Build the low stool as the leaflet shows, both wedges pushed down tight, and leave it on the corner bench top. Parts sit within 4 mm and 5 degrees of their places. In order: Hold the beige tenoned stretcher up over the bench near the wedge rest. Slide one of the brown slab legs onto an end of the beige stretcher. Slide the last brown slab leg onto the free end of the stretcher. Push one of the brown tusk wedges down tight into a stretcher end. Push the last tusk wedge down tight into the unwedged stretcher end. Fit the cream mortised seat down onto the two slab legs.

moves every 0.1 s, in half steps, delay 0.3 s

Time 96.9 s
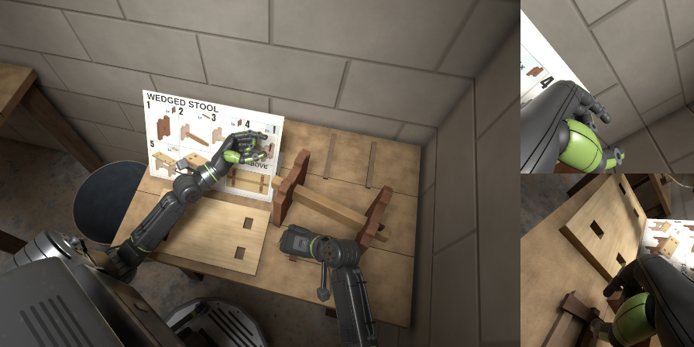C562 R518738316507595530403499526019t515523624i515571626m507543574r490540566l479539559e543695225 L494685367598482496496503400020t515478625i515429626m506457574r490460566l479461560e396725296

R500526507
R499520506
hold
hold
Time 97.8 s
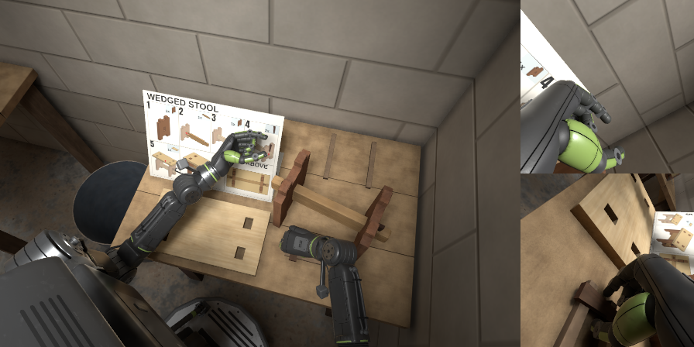C562 R519749319507595530403499525019t515523624i515571626m507543574r490540566l479539559e539698228 L494685367598482496496503400020t515478625i515429626m506457574r490460566l479461560e396725296

Rt500504500i500494500
Rt500504500i500494500
Rt500504500i501494500
Rt500504500i501493500
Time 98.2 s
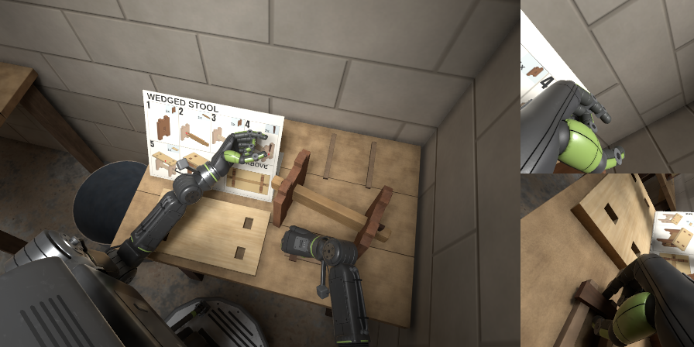C562 R519749319507595530403499526012t515528624i515566626m507543574r490540566l479539559e539698228 L494685367598482496496503400020t515478625i515429626m506457574r490460566l479461560e396725296

Rt500502499i500496499
Rt501507498i501492497m500500498r500500498l500500499
Rt501511497i502490496m500500497r500500497l500500497
R498498499t501511497m500500497
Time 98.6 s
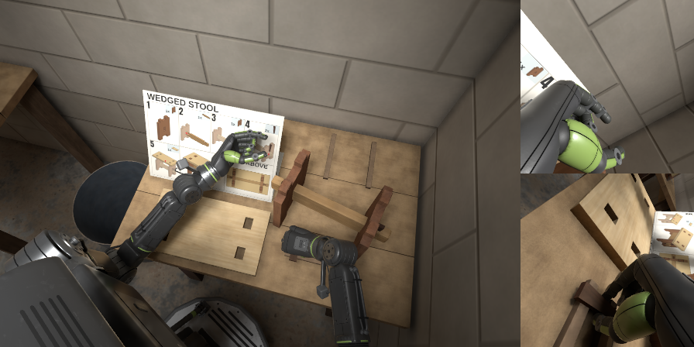C562 R519749319507595530403499526006t515531625i516560626m507543574r490540566l479539559e539698228 L494685367598482496496503400020t515478625i515429626m506457574r490460566l479461560e396725296

Rt501512497i502490497m500500497r500500497l501500497
Rm500500497r500500497
Rt501511497m500500497l501501498
Rm500500497r500500497l500500498
